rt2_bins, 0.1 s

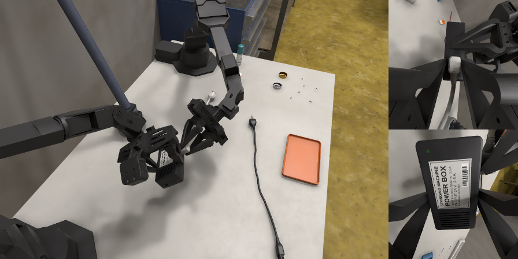R 255 -194 156, 48 18 -86, 78 37 51, 60. L 273 -138 170, -38 -86 -34, -51 -11 85, 23. Camera 449 -521 700, -25 63 -74, 93 37 0

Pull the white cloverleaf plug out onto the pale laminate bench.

0 128 128 128 128 128 128 63 128 128 128 128 128 128 233
